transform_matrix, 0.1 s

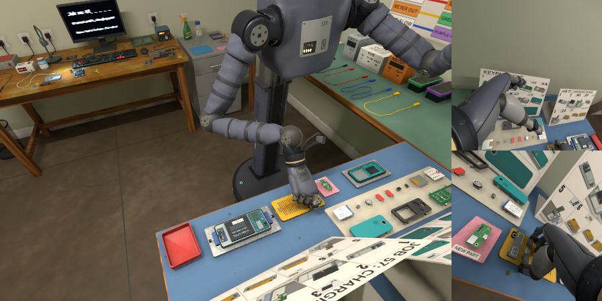R 467 -235 5, 3 -1 -100, 100 -9 3, 11, tips 18 28 106, 18 65 108, 6 44 63, -10 42 56, -22 42 51. L 607 80 398, 5 -83 -55, -99 -10 5, 96, tips 15 12 123, 21 -106 124, 4 -106 125, -13 -107 122, -28 -104 102. Base. Camera 792 -621 680, -68 26 -69, 41 91 -5
right matrix: 0.093 0.995 0.034 0.467 0.996 -0.093 -0.005 -0.235 -0.002 0.034 -0.999 0.005; gripper: 0.011; thumb: 0.018 0.028 0.106; index: 0.018 0.065 0.108; middle: 0.006 0.044 0.063; ring: -0.010 0.042 0.056; little: -0.022 0.042 0.051
left matrix: 0.097 -0.994 0.052 0.607 -0.548 -0.097 -0.831 0.080 0.831 0.052 -0.554 0.398; gripper: 0.096; thumb: 0.015 0.012 0.123; index: 0.021 -0.106 0.124; middle: 0.004 -0.106 0.125; ring: -0.013 -0.107 0.122; little: -0.028 -0.104 0.102
base: 0.000 0.000 0.000

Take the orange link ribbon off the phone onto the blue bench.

right matrix: 0.093 0.995 0.035 0.467 0.996 -0.093 -0.005 -0.235 -0.001 0.035 -0.999 0.016; gripper: 0.013; index: 0.017 0.065 0.107; middle: 0.006 0.044 0.065; ring: -0.010 0.041 0.057; little: -0.021 0.041 0.051
